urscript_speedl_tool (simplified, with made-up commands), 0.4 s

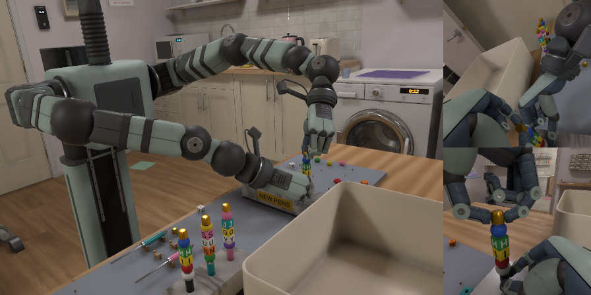R 155 344 672, 46 67 58, 79 0 -61, 0, tips 12 30 104, 14 47 105, 5 38 53, -9 36 47. L 160 269 680, -26 97 1, 1 0 100, 4, tips 15 -25 91, 15 -47 93, 5 -36 58, -8 -34 52. Base. Camera 410, -3 32 95, 100 8 0

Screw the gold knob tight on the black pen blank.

right: speedl(in_tool([0.000, 0.000, 0.000, 0.00, 0.00, 0.00]), a=5)
right: rq_move(255)
right: set_thumb([0.000, 0.000, 0.000])
right: set_index([0.000, 0.000, 0.000])
right: set_middle([0.000, 0.000, 0.000])
right: set_ring([0.000, 0.000, 0.000])
left: speedl(in_tool([0.000, 0.000, -0.001, 0.00, 0.00, 0.00]), a=5)
left: rq_move(219)
left: set_thumb([-0.001, 0.016, -0.001])
left: set_index([-0.001, -0.017, -0.001])
left: set_middle([0.000, 0.000, 0.000])
left: set_ring([0.000, 0.000, 0.000])
set_base([0.000, 0.000, 0.000])
